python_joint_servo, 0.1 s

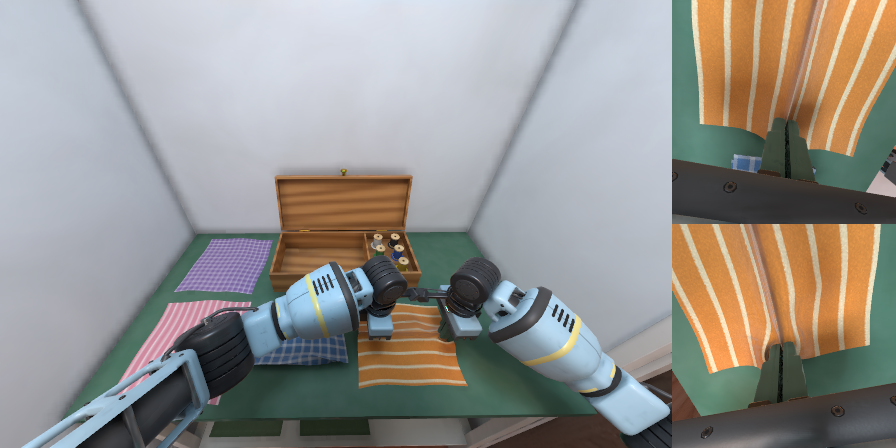R joints 47 41 -38 107 51 -104 -50, 431 -275 43, 0 0 -100, 100 1 0, 1. L joints 71 -6 -71 74 49 -98 -19, 431 -93 46, 0 0 -100, -100 -1 0, 2. Torso joints 476. Base. Head 0 38. Camera 152 0 609, 79 0 -62, 0 -100 0
right.servo_j([0.815, 0.714, -0.665, 1.869, 0.887, -1.806, -0.868])
right.gripper.move(0.001)
left.servo_j([1.240, -0.106, -1.246, 1.284, 0.856, -1.712, -0.333])
left.gripper.move(0.002)
torso.move(0.476)
base.move(0.000, 0.000, 0.000)
head.move(-0.002, 0.663)

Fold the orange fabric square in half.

right.servo_j([0.793, 0.691, -0.627, 1.870, 0.861, -1.832, -0.889])
right.gripper.move(0.000)
left.servo_j([1.240, -0.106, -1.246, 1.284, 0.855, -1.714, -0.332])
left.gripper.move(0.000)
base.move(0.000, 0.000, -0.001)
head.move(-0.004, 0.663)
